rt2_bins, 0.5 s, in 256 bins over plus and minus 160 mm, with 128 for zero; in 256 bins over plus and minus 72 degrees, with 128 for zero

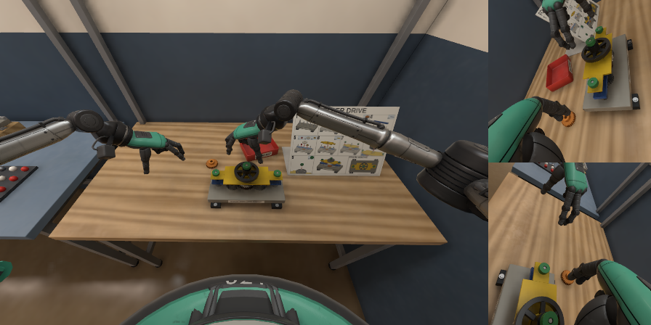R 466 -1 218, 0 0 -100, 42 91 0, 96, tips 15 -10 124, 24 101 125, 6 104 125, -10 40 66, -22 39 60. L 449 265 195, 0 0 -100, -56 83 0, 96, tips 15 12 123, 24 -105 124, 6 -106 125, -10 -40 66, -22 -39 60. Base. Head 0 47. Camera 90 0 604, 66 0 -75, 0 -100 0

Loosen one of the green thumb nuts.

0 127 125 111 127 128 128 114 128 144 128 128 113 128 128 113 128 128 128 128 128 128 128 128 128 128 128 128 128 0 128 128 128 128 128 128 128 128 128 128 128 128 128 128 128 128 128 128 128 128
